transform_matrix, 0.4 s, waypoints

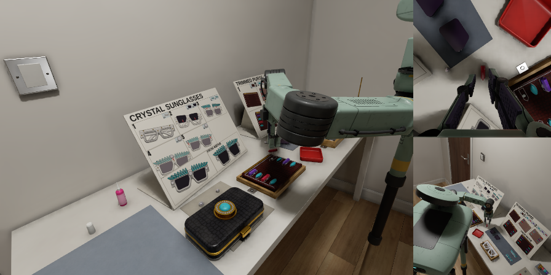R 530 -243 45, 0 0 -100, -19 98 0, 26. Base. Camera 734 513 401, 7 -92 -39, -99 -4 -10
matrix: -0.982 -0.189 -0.001 0.530 -0.189 0.982 -0.001 -0.243 0.001 -0.001 -1.000 0.045; gripper: 0.026
base: 0.000 0.000 0.000

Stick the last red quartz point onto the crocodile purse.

matrix: -0.982 -0.190 0.000 0.528 -0.190 0.982 -0.003 -0.242 0.001 -0.003 -1.000 0.017; gripper: 0.020
